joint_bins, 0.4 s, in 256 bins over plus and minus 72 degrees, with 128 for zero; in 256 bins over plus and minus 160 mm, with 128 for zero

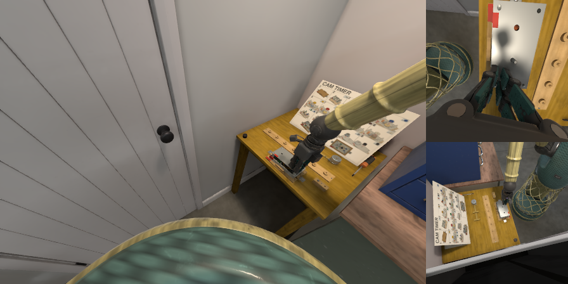R joints 150 20 1 129 -41 -26 0, 563 -295 870, 0 1 -100, 49 -87 -1, 8. Torso joints 564. Camera 129 14 1414, 69 12 -72, 17 -98 0

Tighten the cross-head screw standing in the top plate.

128 115 118 128 164 135 179 13 128
